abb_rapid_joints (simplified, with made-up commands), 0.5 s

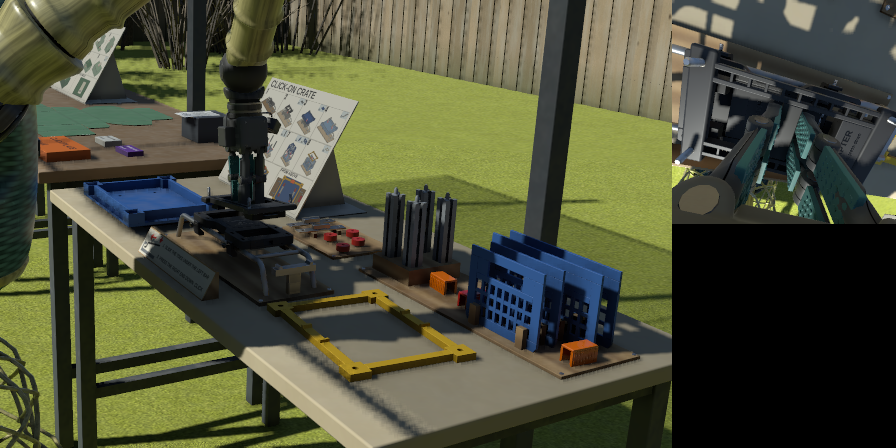R joints 133 16 43 122 -65 -53 76, 577 -22 137, 1 -11 -99, 5 -99 11, 17. Torso joints 554. Base. Camera -112 -1554 562, 48 83 -27, 87 -49 5
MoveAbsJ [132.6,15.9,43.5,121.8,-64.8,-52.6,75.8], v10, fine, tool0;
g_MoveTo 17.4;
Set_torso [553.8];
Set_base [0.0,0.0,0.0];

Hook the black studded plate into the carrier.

MoveAbsJ [131.4,15.5,42.8,122.4,-66.2,-50.9,77.1], v40, fine, tool0;
g_MoveTo 0.1;
Set_base [0.2,0.0,0.0];
